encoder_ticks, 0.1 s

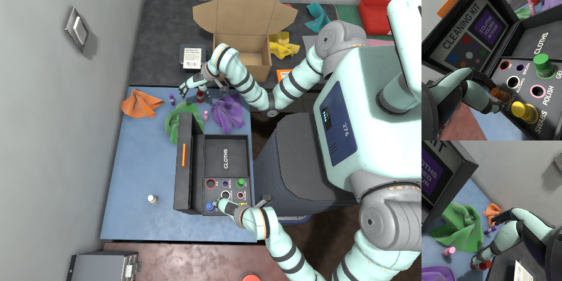R joints 27 -5 11 124 44 -135 44, 468 -221 151, 0 0 -100, 100 0 0, 81, tips 13 -8 104, 18 86 105, 3 87 105. L joints 9 42 -24 136 55 -91 52, 362 172 69, 0 -4 -100, -90 43 -2, 34, tips 13 -16 105, 18 -62 106, 3 -63 105. Torso joints 267. Base. Camera 429 262 870, -2 -39 -92, -100 1 2
2360,1987,2172,3462,2554,508,2547,81,13,-8,104,18,86,105,3,87,105,2149,2524,1774,3593,2677,1011,2641,34,13,-16,105,18,-62,106,3,-63,105,267,0,0,2048

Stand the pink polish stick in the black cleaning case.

2336,2004,2141,3477,2566,510,2577,62,13,4,104,18,74,106,3,75,105,2169,2534,1786,3614,2715,971,2672,41,13,-13,105,18,-65,106,3,-66,105,267,0,0,2048
